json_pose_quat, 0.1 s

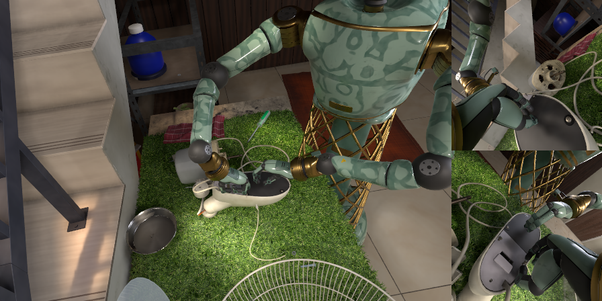R 386 -168 103, 12 -12 -99, -63 76 -17, 6, tips 14 26 90, 15 53 92, 5 37 62. L 301 -123 103, 20 -40 -89, -31 84 -45, 8, tips 13 -30 105, 17 -50 105, 3 -50 105. Camera 730 143 740, -52 -48 -71, -60 79 -10
{"right": {"position": [0.386, -0.168, 0.103], "rotation": [0.034, -0.339, 0.937, -0.078], "gripper": 0.006, "thumb": [0.014, 0.026, 0.090], "index": [0.015, 0.053, 0.092], "middle": [0.005, 0.037, 0.062]}, "left": {"position": [0.301, -0.123, 0.103], "rotation": [0.065, -0.177, 0.957, -0.221], "gripper": 0.008, "thumb": [0.013, -0.030, 0.105], "index": [0.017, -0.050, 0.105], "middle": [0.003, -0.050, 0.105]}}

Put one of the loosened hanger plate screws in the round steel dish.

{"right": {"position": [0.386, -0.169, 0.102], "rotation": [0.037, -0.270, 0.959, -0.073], "index": [0.015, 0.052, 0.091]}, "left": {"position": [0.302, -0.124, 0.097], "rotation": [0.066, -0.178, 0.957, -0.220], "gripper": 0.019, "thumb": [0.012, -0.018, 0.106], "index": [0.017, -0.051, 0.105]}}
